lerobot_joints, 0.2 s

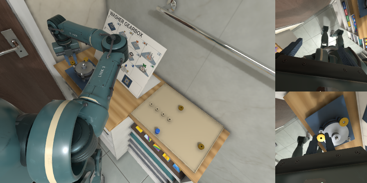R joints 93 17 -97 77 -86 85 -147, 520 -56 108, 0 0 -100, 44 -90 0, 23. L joints 167 54 -110 109 -33 115 -119, 241 243 453, 0 0 -100, 0 -100 0, 110. Torso joints 372. Base. Camera -56 -344 679, 57 -7 -82, -2 -100 8
{"right_j1.pos": 93.2, "right_j2.pos": 17.5, "right_j3.pos": -96.9, "right_j4.pos": 77.2, "right_j5.pos": -85.6, "right_j6.pos": 85.0, "right_j7.pos": -146.9, "right_grip.pos": 21, "left_j1.pos": 166.5, "left_j2.pos": 53.9, "left_j3.pos": -110.3, "left_j4.pos": 109.4, "left_j5.pos": -32.9, "left_j6.pos": 115.4, "left_j7.pos": -119.0, "left_grip.pos": 100, "t1.pos": 371.8, "forward.pos": 0.0, "left.pos": 0.0, "turn_left.pos": 0.0}

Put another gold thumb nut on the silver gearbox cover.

{"right_j1.pos": 92.9, "right_j2.pos": 16.9, "right_j3.pos": -96.7, "right_j4.pos": 76.0, "right_j5.pos": -85.2, "right_j6.pos": 85.3, "right_j7.pos": -148.1, "right_grip.pos": 12, "left_j1.pos": 166.5, "left_j2.pos": 53.9, "left_j3.pos": -110.3, "left_j4.pos": 109.4, "left_j5.pos": -32.9, "left_j6.pos": 115.4, "left_j7.pos": -119.0, "left_grip.pos": 100, "t1.pos": 371.8, "forward.pos": 0.0, "left.pos": 0.0, "turn_left.pos": 0.0}
